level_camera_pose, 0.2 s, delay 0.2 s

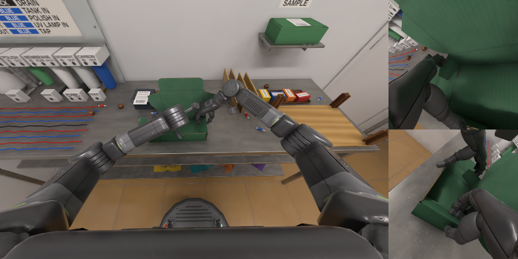R 49 516 427, -3 100 0, -100 -3 -3, 25, tips 15 28 124, 21 67 125, 4 68 124, -13 65 121, -27 67 109. L -120 517 394, -3 100 5, 63 6 -77, 96, tips 16 36 106, 21 -129 107, 4 -130 108, -12 -131 105, -31 -125 84. Base. Head -1 51. Camera 574, 0 80 59, 100 0 0
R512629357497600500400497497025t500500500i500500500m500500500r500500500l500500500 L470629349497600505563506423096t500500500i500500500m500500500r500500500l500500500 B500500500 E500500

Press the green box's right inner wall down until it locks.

R513636357501600500400501497006t500507499i500495499m500496500r500499500l500497500 L470632348499600502564502423096t502500500m499510506
